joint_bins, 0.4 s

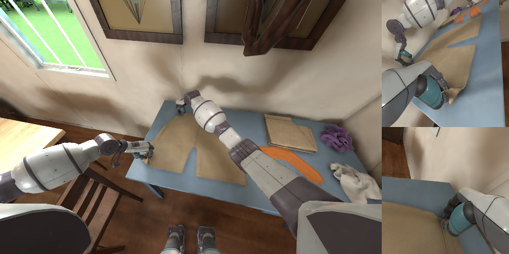R joints 48 6 -41 64 30 -58 0, 802 73 819, -1 0 -100, 84 54 -1, 0, tips 23 52 150, 30 71 152, 6 71 152. L joints 18 68 -45 117 68 -39 -22, 436 273 820, 0 0 -100, -54 84 0, 1, tips 23 -52 150, 30 -72 153, 6 -75 153. Torso joints 569. Base. Head 0 52. Camera 101 0 1542, 62 0 -79, 0 -100 0

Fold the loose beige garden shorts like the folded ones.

128 128 128 127 128 129 128 0 128 130 128 128 127 128 128 126 128 128 128 128 128 128 128 128 0 128 126 128 128 130 128 128 130 128 128 128 128 128 128 128
